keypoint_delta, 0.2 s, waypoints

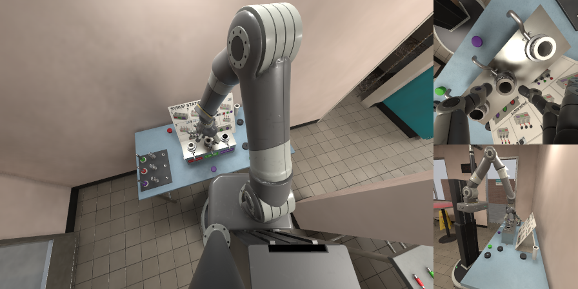R -52 772 428, -2 100 3, -84 -3 55, 53, tips 0 -40 175, 30 122 159, 0 37 177, -30 120 161. Base. Head 0 63. Camera 944, 0 89 45, 100 0 0

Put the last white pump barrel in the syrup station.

R504476507501500491501500506t500500500i500502499m500501501r500503497 B500500500
